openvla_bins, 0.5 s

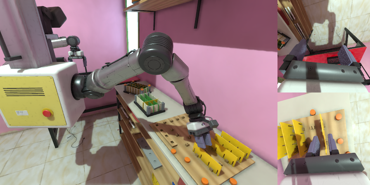R 291 226 579, 23 96 -13, -92 17 -36, 26. L -468 -214 1014, 1 91 41, -100 1 0, 94. Base. Camera 557, -1 -91 -41

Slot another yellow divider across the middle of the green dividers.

133 139 127 126 127 127 71 128 128 128 128 128 128 255 128 128 128
